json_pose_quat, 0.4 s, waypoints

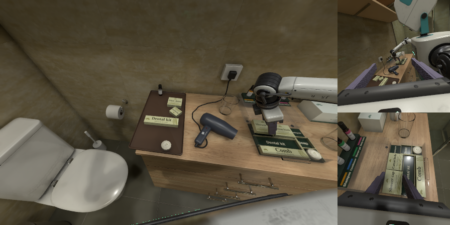R 379 -515 62, -9 -55 -83, -95 30 -10, 63. L 249 255 383, 18 -98 -7, -98 -18 -9, 128. Base. Camera 148 -13 488, 66 -11 -74, -17 -99 0
{"right": {"position": [0.379, -0.515, 0.062], "rotation": [0.205, 0.553, -0.780, 0.209], "gripper": 0.063}, "left": {"position": [0.249, 0.255, 0.383], "rotation": [0.412, 0.541, -0.493, 0.544], "gripper": 0.128}, "base": [0.000, 0.000, 0.000]}

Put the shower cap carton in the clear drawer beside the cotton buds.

{"right": {"position": [0.379, -0.515, 0.047], "rotation": [0.208, 0.550, -0.781, 0.212], "gripper": 0.062}, "left": {"position": [0.250, 0.255, 0.383], "rotation": [0.411, 0.541, -0.492, 0.544]}}
